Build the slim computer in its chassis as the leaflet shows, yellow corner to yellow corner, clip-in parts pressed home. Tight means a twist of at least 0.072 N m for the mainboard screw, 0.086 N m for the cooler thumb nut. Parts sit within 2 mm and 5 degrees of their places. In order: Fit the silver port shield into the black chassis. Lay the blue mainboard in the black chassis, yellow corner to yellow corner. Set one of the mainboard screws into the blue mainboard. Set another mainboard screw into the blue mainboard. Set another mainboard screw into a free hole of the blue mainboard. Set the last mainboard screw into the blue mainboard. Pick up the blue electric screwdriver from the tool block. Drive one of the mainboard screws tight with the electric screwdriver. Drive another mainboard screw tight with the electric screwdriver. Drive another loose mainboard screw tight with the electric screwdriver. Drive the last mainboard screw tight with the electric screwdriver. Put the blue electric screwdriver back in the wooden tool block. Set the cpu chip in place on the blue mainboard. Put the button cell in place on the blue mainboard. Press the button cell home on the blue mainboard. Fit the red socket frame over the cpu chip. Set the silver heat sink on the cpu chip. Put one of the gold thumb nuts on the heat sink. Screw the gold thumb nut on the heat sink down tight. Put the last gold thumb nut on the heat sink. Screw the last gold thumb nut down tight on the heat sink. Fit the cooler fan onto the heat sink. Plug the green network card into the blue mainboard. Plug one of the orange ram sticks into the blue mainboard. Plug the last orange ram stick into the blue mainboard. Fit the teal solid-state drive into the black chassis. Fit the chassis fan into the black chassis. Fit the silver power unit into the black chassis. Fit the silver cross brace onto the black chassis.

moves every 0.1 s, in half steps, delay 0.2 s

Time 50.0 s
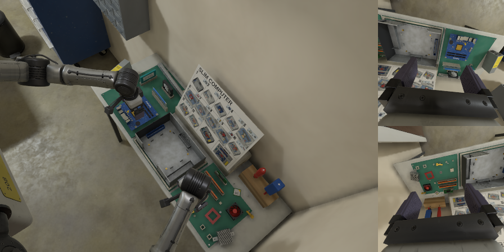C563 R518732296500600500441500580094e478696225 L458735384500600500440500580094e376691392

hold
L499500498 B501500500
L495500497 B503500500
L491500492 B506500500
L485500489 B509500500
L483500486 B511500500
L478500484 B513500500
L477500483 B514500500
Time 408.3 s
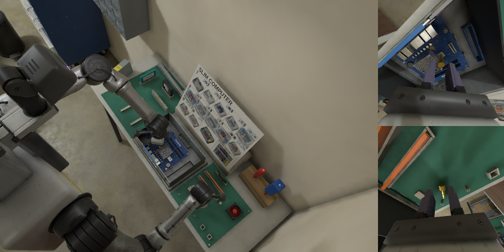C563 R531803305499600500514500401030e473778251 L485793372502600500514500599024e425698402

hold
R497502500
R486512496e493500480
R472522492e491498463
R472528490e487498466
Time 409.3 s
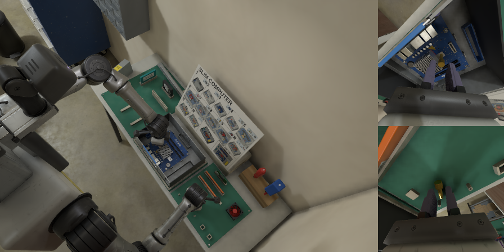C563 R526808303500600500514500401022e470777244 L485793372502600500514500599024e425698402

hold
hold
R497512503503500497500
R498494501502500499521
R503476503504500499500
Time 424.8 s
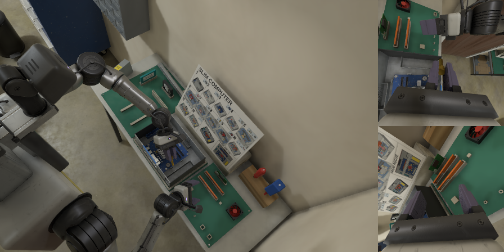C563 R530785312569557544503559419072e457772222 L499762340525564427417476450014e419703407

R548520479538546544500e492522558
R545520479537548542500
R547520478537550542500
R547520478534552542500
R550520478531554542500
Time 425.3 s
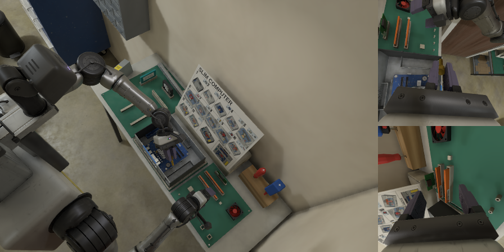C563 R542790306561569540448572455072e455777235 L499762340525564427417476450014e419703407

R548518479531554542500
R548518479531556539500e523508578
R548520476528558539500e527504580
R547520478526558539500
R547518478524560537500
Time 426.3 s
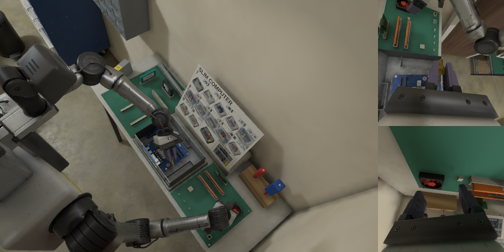C563 R567801294540587529424513564072e470779270 L499762340525564427417476450014e419703407

R509504495502514506500
hold
R499500498500500500500
hold
hold
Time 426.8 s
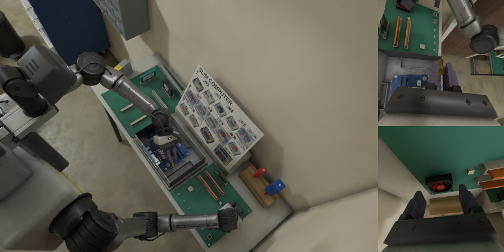C563 R572802292535590526440500580072e476776276 L499762340525564427417476450014e419703407

Le504482499
Le516462494
Re499498508 L500498500e519450491
Le519450489
Le518450487
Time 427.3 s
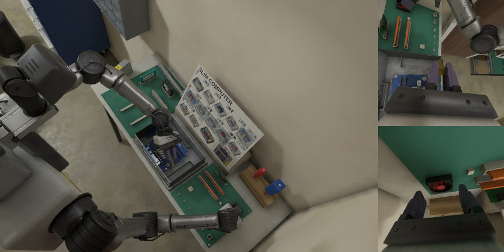C563 R572802292535590527440500580072e476776275 L499762340525564427417476450014e420700407

Re500502500 Le520456483
Le520458483
Re500498500 Le520458480
Le522458476
Le517462477
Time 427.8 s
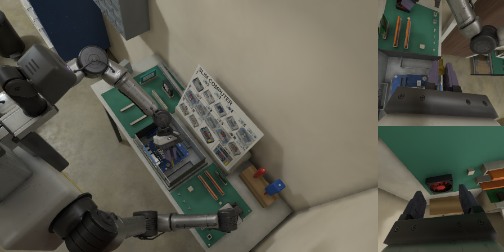C563 R572802292535590527440500580072e476776277 L499762340525564427417476450014e426688403

Le519466476
L500500500e519464473
Le519464470
hold
hold
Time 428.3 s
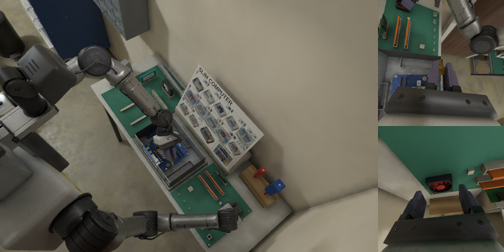C563 R572802292535590527440500580072e476776277 L499762340525564427417476450014e431678397

hold
hold
L500500500
R501500502
R500500506 B500500498
R499500514500498500500 B500500495
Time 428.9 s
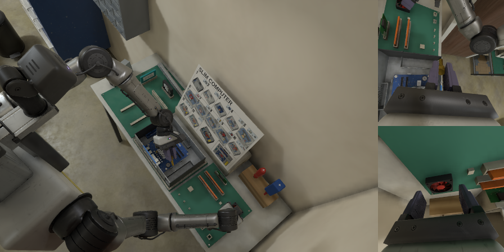C563 R572802292535590527440500580072e476776277 L499762340525564427417476450014e432676395

R500500521500496500500 B500500492
R501500528500494500500 B500500488
R500500537500494500500 B500500485
R498500544500492500500 B500500482
R498500549500492500500 B500500481
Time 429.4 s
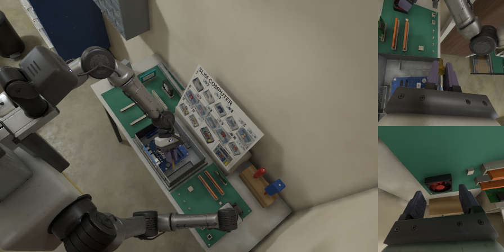C563 R572802292535590527440500580072e476776276 L500762338524564427416476452014e434676394

R499500551500492500500 B500500479
R500500555500492500500 B500500478
R499500557500490500500 B500500477
R498500555500490500500 B500500477
R498500552500492500500 B500500478
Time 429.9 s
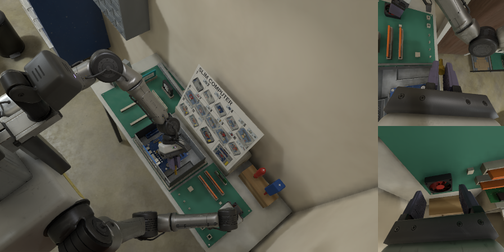C563 R572802293535590526440500580072e476775276 L504762330518564425412476459014e442676391

R499500551500492500500 B500500479
R499500548500492500500 B500500481
R500500540500494500500 B500500483
R499500533500494500500 B500500486
R498498525 B500500489
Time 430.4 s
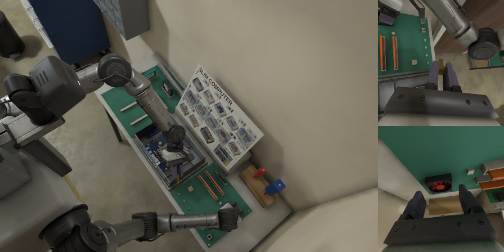C563 R572802292535590526440500580072e475773275 L506762322512564424409476465014e449676387

R499498517500498500500 B500500493
R499500508500498500500 B500500496
hold
hold
R500500500
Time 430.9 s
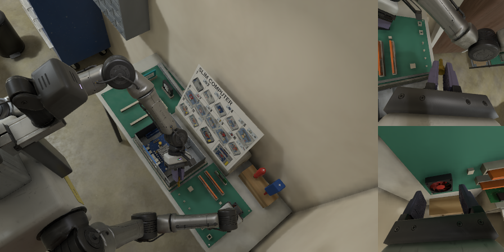C563 R572802292535590526440500580072e475772274 L507762318510564424408476468014e453676385

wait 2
L499514517506484498500e487504525
L497528537512466492500e477512547
L493538556519452491500
L493540562520450493500
L494534548519462497500
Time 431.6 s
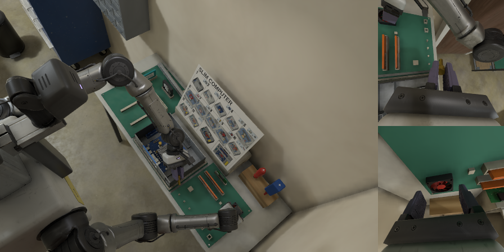C563 R572802292535590526440500580072e475772274 L507765322520567428412480457014e451677390

L495524531516476500500
L497522530520482504500
L495526536523480509500
L493524535525482510500
L494522529523486512500e520466450
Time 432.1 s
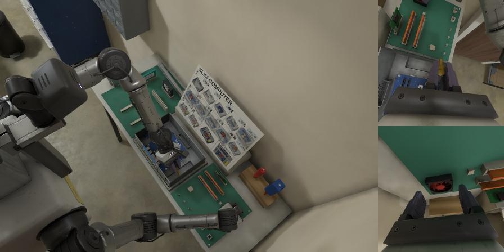C563 R572802292535590526440500580072e475772274 L505773333540576450429491430014e448676394

L494518527520488511500e515480463
L497516524516490510500e509492479
L494514521515492511500e503502495
L491516521514494517500e505502490
L490518525517492520500e508504485
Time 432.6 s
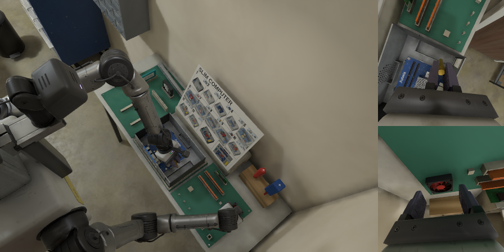C563 R572802292535590526440500580072e475772274 L504778340538587469439499421014e452670385

L490520528518492521500e505512496
L488520529517492522500e499528514
L486528536519490531500e494556532
L483540544524488543500e490584538
L483548536519490537500e492590528
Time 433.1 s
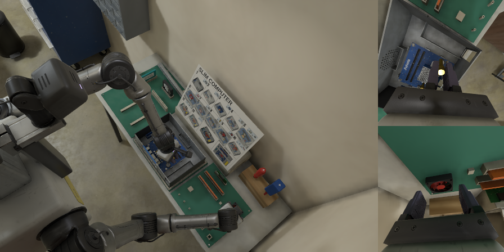C563 R572802292535590526440500580072e475772274 L501783348523596487445502417014e453673384

Re500500500 L490548519510496521500e493576514
L495534507e498546504
L498516501501500502500e498520501
hold
hold
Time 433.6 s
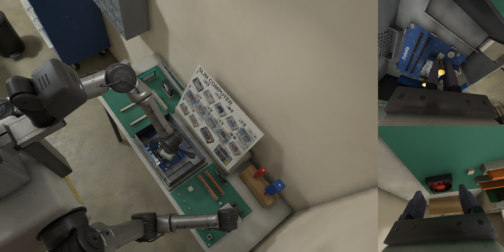C563 R572802292535590526440500580072e475772274 L498793355500600500450500414014e451691390

hold
hold
hold
L498504501
L497508500e495514507
Le492522512
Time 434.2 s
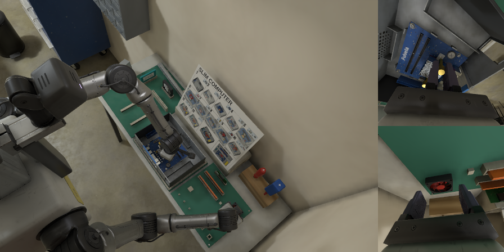C563 R572802292535590526440500580072e475772274 L498794355500600500450500413014e451692390

L498504501
L501506502e494518508
L500510500e494518505
L499508498e497514503
Le500502500
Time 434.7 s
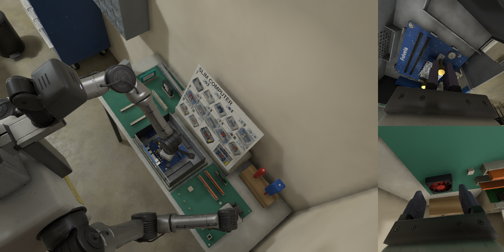C563 R572802292535590526440500580072e475772274 L498796355500600500450500413014e449696392

hold
hold
L500506500e497510503
L500512500e494522505
L500510500
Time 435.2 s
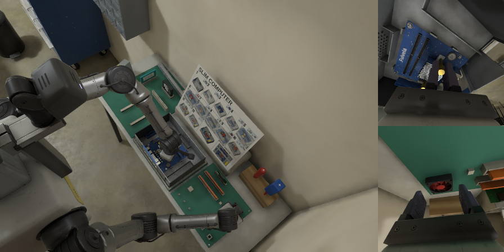C563 R572802292535590526440500580072e475772274 L498797355500600500450500413014e449697393

L500504500
hold
hold
L499504498500494500500
L500504500500488500510e495510504
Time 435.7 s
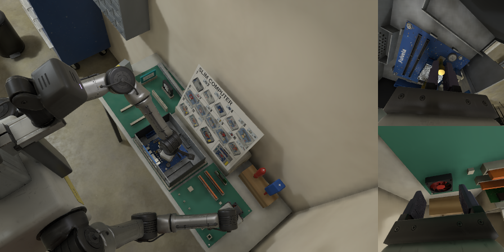C563 R572802292535590526440500580072e475772274 L498798355500600500450500413014e448700393

L500504500500490500508
hold
hold
hold
hold
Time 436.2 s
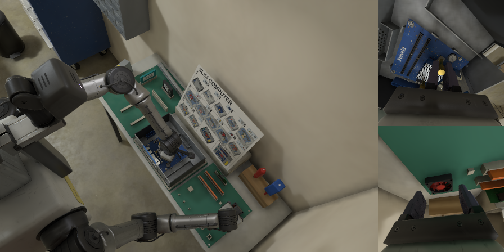C563 R572802292535590526440500580072e475772274 L498798355500600500455500411018e448701394

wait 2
L499498498500456500500e488522513
L499500498500410500500
L498502501500388500500
L503500500500388500500
L503500500500388500500e498500501
